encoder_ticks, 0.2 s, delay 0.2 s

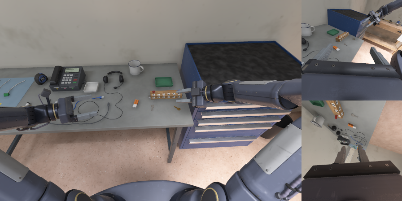R joints 21 24 7 107 53 47 28, 503 -163 195, 38 76 -53, -88 13 -45, 34. L joints 32 26 -3 107 63 77 48, 455 231 218, 37 -90 -20, -90 -41 14, 110. Torso joints 499. Camera 50 -4 709, 65 -3 -76, -5 -100 0
2290,2320,2124,3268,2646,2583,2363,34,2417,2340,2019,3266,2760,2921,2589,110,499

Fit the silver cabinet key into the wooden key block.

2153,2467,2095,3102,2478,2581,2439,34,2417,2339,2019,3266,2760,2922,2589,110,499
